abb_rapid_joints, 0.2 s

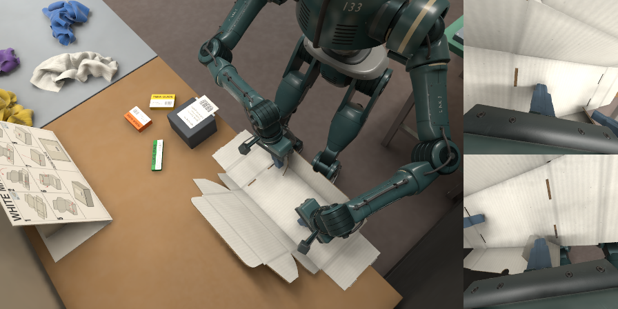R joints 62 6 -71 86 65 -86 81, 435 91 49, 1 28 -96, -14 -95 -28, 0. L joints 54 41 -53 72 84 -87 11, 526 246 16, -6 -38 -92, -18 -91 38, 0. Torso joints 362. Base. Camera 856 346 1001, -33 -35 -88, -65 76 -7
T_ROB_R: MoveAbsJ [61.7,6.0,-71.0,86.1,64.5,-86.3,80.6], vmax, fine, tool0;
T_ROB_R: g_MoveTo 0.0;
T_ROB_L: MoveAbsJ [54.4,41.2,-53.3,72.4,83.8,-87.2,10.9], vmax, fine, tool0;
T_ROB_L: g_MoveTo 0.0;
Set_torso [362.4];
Set_base [0.0,0.0,0.0];

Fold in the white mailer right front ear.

T_ROB_R: MoveAbsJ [60.8,3.5,-72.1,85.4,63.0,-85.6,82.3], vmax, fine, tool0;
T_ROB_L: MoveAbsJ [53.9,40.9,-53.8,71.6,83.5,-87.2,10.4], vmax, fine, tool0;
Set_base [0.1,0.0,0.0];
